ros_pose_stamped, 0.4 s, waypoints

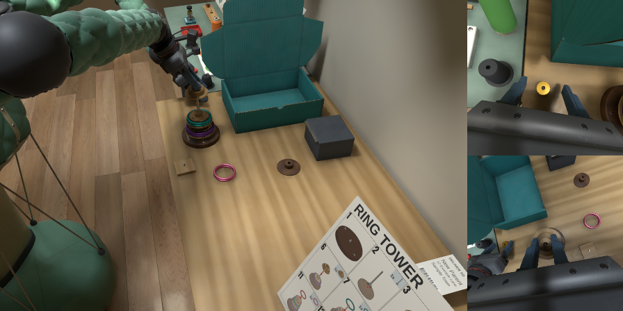R 660 262 205, 47 17 -87, 33 -94 0, 24. L 619 463 35, 57 15 -81, 26 -97 0, 70. Base. Camera 963 -680 816, -15 72 -68, 98 18 -2
right_pose: {position: {x: 0.6601, y: 0.2622, z: 0.2048}, orientation: {x: -0.953, y: -0.161, z: -0.254, w: 0.045}}
right_gripper: {position: 0.0241}
left_pose: {position: {x: 0.6191, y: 0.4631, z: 0.0352}, orientation: {x: -0.943, y: -0.124, z: -0.305, w: 0.040}}
left_gripper: {position: 0.0700}
base: {forward: 0.0000, left: 0.0000, turn_left: 0.000}

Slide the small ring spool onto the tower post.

right_pose: {position: {x: 0.6600, y: 0.2628, z: 0.1974}, orientation: {x: -0.953, y: -0.161, z: -0.254, w: 0.045}}
right_gripper: {position: 0.0004}
left_pose: {position: {x: 0.6192, y: 0.4630, z: 0.0352}, orientation: {x: -0.943, y: -0.124, z: -0.305, w: 0.040}}
base: {forward: -0.0001, left: 0.0000, turn_left: 0.000}
